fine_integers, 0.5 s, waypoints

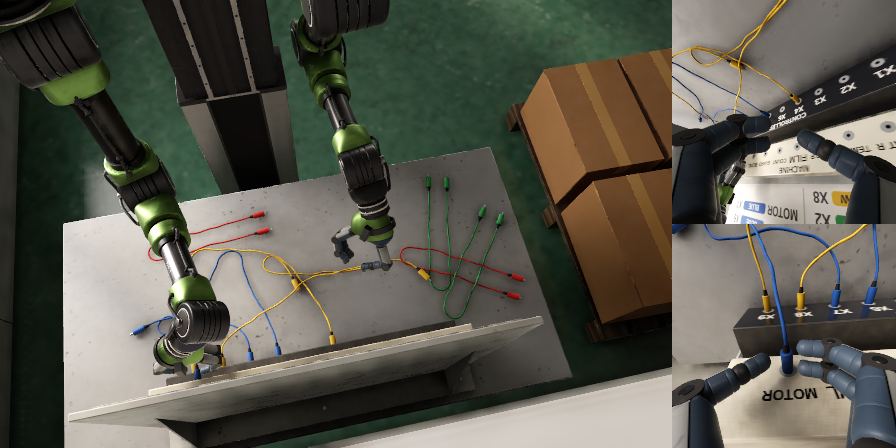R 506 -174 1021, 17 0 -98, -2 100 -1, 25, tips 0 -22 130, 12 21 131, -12 20 131. L 361 198 1064, 38 -38 -84, 71 70 1, 25, tips 0 22 129, 12 -20 130, -12 -20 130. Base. Camera 694 88 2153, -37 8 -93, 19 98 0
50580,-17417,102092,-346,29658,-76,2504,0,-2161,12960,1152,2066,13055,-1151,2039,13065,36098,19800,106420,10029,24008,-2847,2487,0,2169,12921,1151,-2046,13033,-1152,-2010,13050,0,0,0

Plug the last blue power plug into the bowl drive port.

43880,-24111,102092,3737,29159,-443,2509,0,-2183,12968,1151,2110,13056,-1152,1977,13035,36100,19795,106424,10030,24005,-2839,2461,0,2237,12966,1151,-2109,13047,-1152,-2051,13068,0,0,0
